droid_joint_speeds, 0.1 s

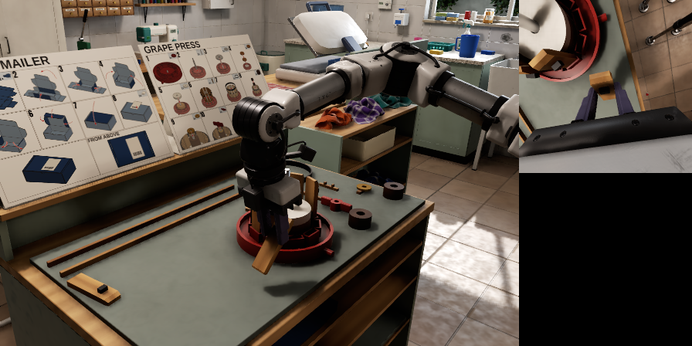R joints 8 107 -97 96 -74 93 2, 643 295 996, -1 -21 -98, -100 10 -1, 31. Torso joints 676. Base. Camera 182 882 1412, 60 -71 -37, -76 -65 2

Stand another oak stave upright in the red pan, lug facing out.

[-0.08, 0.33, -0.19, 0.35, -0.40, 0.50, -1.19, 1.00, 0.000, 0.000, 0.000, 0.00]
